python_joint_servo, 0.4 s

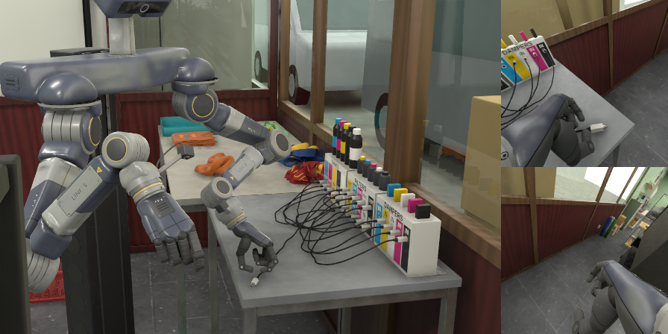R joints 65 45 -56 124 35 -102 50, 447 -269 234, 11 24 -97, 91 -42 0, 36, tips 15 12 111, 15 82 113, 7 44 74, -10 40 66, -21 39 60. L joints 63 55 -144 122 -14 -78 133, 341 121 19, 18 -33 -93, -88 -47 0, 7, tips 18 -32 106, 18 -63 107, 7 -43 74, -10 -40 66, -22 -39 59. Torso joints 607. Base. Camera 1071 -1014 692, -53 80 -28, 83 55 0
right.servo_j([1.128, 0.781, -0.983, 2.172, 0.604, -1.780, 0.865])
right.gripper.move(0.036)
right.move_thumb(0.015, 0.012, 0.111)
right.move_index(0.015, 0.082, 0.113)
right.move_middle(0.007, 0.044, 0.074)
right.move_ring(-0.010, 0.040, 0.066)
right.move_little(-0.021, 0.039, 0.060)
left.servo_j([1.096, 0.957, -2.519, 2.123, -0.247, -1.355, 2.320])
left.gripper.move(0.007)
left.move_thumb(0.018, -0.032, 0.106)
left.move_index(0.018, -0.063, 0.107)
left.move_middle(0.007, -0.043, 0.074)
left.move_ring(-0.010, -0.040, 0.066)
left.move_little(-0.022, -0.039, 0.059)
torso.move(0.607)
base.move(0.000, 0.000, 0.000)

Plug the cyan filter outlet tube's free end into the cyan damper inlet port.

right.move_middle(0.006, 0.043, 0.074)
left.servo_j([1.088, 0.951, -2.546, 2.050, -0.277, -1.268, 2.334])
left.gripper.move(0.001)
left.move_thumb(0.018, -0.035, 0.106)
left.move_index(0.019, -0.060, 0.107)
left.move_middle(0.006, -0.043, 0.074)
left.move_little(-0.021, -0.040, 0.058)
